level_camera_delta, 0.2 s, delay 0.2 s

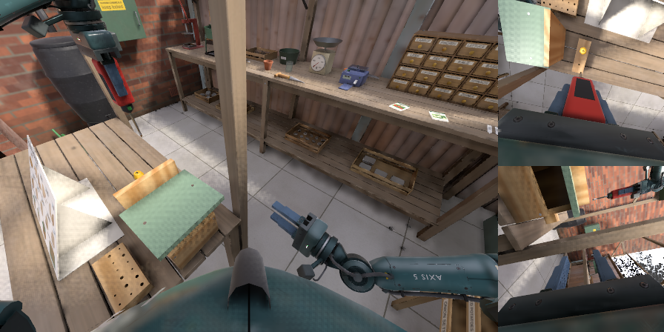R 74 424 259, -73 1 69, -1 -100 0, 45. L -339 178 470, 0 100 -1, -77 0 64, 42. Base. Head 0 44. Camera 632, 0 70 72, 100 0 0

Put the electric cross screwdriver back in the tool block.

R500499498500500500500 L500498498501500500490 B497500501
